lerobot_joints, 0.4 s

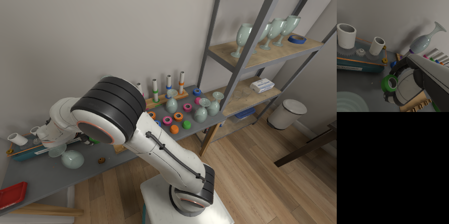R joints -48 28 103 -65 60 94, 547 348 83, 0 1 -100, 86 -51 0, 59, tips 22 25 177, 34 105 178, 9 105 178, -14 59 80, -31 59 73. Torso joints 460. Base. Camera 11 125 763, 58 -28 -76, -44 -90 0
{"j1.pos": -47.6, "j2.pos": 27.7, "j3.pos": 103.4, "j4.pos": -64.7, "j5.pos": 60.2, "j6.pos": 94.4, "grip.pos": 43, "thumb_x.pos": 21.8, "thumb_y.pos": 24.8, "thumb_z.pos": 176.7, "index_x.pos": 33.5, "index_y.pos": 104.8, "index_z.pos": 178.0, "middle_x.pos": 8.9, "middle_y.pos": 105.1, "middle_z.pos": 178.2, "ring_x.pos": -14.4, "ring_y.pos": 58.7, "ring_z.pos": 80.4, "little_x.pos": -31.0, "little_y.pos": 59.0, "little_z.pos": 72.7, "t1.pos": 460.5, "forward.pos": 0.0, "left.pos": 0.0, "turn_left.pos": 0.0}

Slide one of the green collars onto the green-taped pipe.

{"j1.pos": -46.3, "j2.pos": 18.6, "j3.pos": 110.4, "j4.pos": -64.0, "j5.pos": 61.1, "j6.pos": 91.3, "grip.pos": 32, "thumb_x.pos": 22.6, "thumb_y.pos": 41.5, "thumb_z.pos": 174.4, "index_x.pos": 32.7, "index_y.pos": 97.6, "index_z.pos": 176.9, "middle_x.pos": 8.8, "middle_y.pos": 96.0, "middle_z.pos": 175.9, "ring_x.pos": -14.3, "ring_y.pos": 60.4, "ring_z.pos": 79.3, "little_x.pos": -30.1, "little_y.pos": 58.7, "little_z.pos": 73.0, "t1.pos": 460.6, "forward.pos": 0.0, "left.pos": 0.0, "turn_left.pos": 0.0}
